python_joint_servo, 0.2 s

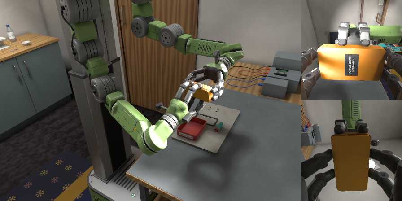R joints 20 -2 34 52 -122 128 41, 508 -90 309, 15 96 24, -5 -24 97, 50, tips 18 -34 146, 18 33 146, -18 33 146, -18 -34 146. L joints -5 -3 72 22 113 -115 38, 513 -71 314, -15 -96 -25, -99 15 0, 95, tips 18 55 147, 18 -56 147, -18 -56 147, -18 55 147. Torso joints 759. Base. Camera 809 -791 750, -50 69 -53, 83 55 -6
right.servo_j([0.353, -0.039, 0.600, 0.907, -2.132, 2.241, 0.709])
right.gripper.move(0.050)
right.move_thumb(0.018, -0.034, 0.146)
right.move_index(0.018, 0.033, 0.146)
right.move_middle(-0.018, 0.033, 0.146)
right.move_ring(-0.018, -0.034, 0.146)
left.servo_j([-0.084, -0.044, 1.252, 0.378, 1.980, -2.010, 0.666])
left.gripper.move(0.095)
left.move_thumb(0.018, 0.055, 0.147)
left.move_index(0.018, -0.056, 0.147)
left.move_middle(-0.018, -0.056, 0.147)
left.move_ring(-0.018, 0.055, 0.147)
torso.move(0.759)
base.move(0.000, 0.000, 0.000)

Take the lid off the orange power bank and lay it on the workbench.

right.servo_j([0.354, -0.039, 0.600, 0.907, -2.132, 2.243, 0.709])
right.gripper.move(0.036)
right.move_thumb(0.018, 0.017, 0.118)
right.move_index(0.018, -0.030, 0.102)
right.move_middle(-0.018, -0.030, 0.102)
right.move_ring(-0.018, 0.030, 0.102)
left.servo_j([-0.070, -0.041, 1.256, 0.373, 1.991, -2.030, 0.675])
left.gripper.move(0.081)
left.move_thumb(0.018, -0.001, 0.132)
left.move_index(0.018, 0.023, 0.113)
left.move_middle(-0.018, 0.024, 0.113)
left.move_ring(-0.018, -0.024, 0.113)
